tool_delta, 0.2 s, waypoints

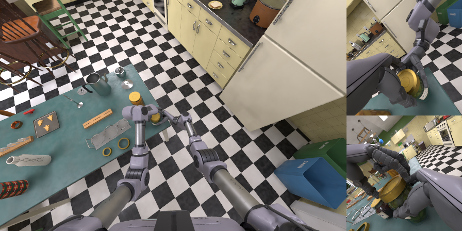R -125 809 291, -92 30 -25, -26 1 97, 69, tips 15 6 126, 24 91 128, 5 90 125, -12 43 56, -28 40 51. L -129 759 288, 0 100 0, -80 0 -60, 81, tips 15 1 125, 25 -95 125, 5 -95 125, -11 -40 66, -27 -38 59. Base. Camera 888, 0 93 37, 100 0 0

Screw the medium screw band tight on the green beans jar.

R499501499500501499486t503542493i500486501m500475495r500500500l500499501 L498500501500499499499t500501500i500500500m500500500r500500500l500500499 B500500499
